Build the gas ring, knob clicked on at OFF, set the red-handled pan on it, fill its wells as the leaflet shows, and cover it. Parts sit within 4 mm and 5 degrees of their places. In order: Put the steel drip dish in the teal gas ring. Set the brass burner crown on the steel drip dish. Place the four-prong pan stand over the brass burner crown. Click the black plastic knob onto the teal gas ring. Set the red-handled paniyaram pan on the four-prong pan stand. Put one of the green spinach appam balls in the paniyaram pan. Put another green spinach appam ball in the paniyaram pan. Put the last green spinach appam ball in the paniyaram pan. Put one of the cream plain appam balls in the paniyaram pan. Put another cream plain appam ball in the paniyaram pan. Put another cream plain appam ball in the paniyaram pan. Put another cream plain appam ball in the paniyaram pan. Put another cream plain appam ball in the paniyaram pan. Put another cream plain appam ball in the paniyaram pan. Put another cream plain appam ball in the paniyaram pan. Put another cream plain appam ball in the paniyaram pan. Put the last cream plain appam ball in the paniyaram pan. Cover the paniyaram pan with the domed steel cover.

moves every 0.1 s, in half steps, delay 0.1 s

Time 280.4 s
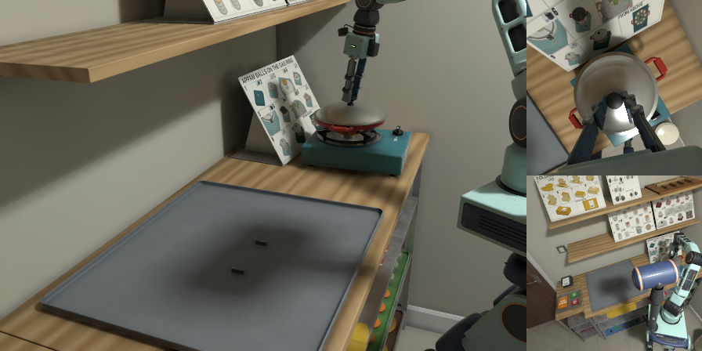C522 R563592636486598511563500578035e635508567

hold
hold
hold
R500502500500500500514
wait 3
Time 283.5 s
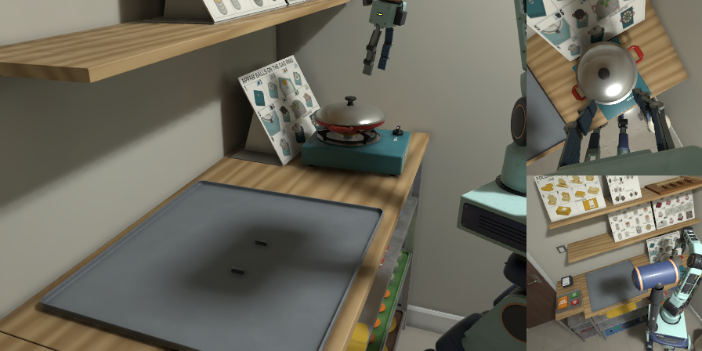C522 R579570629486598511563500578081e643498552

done
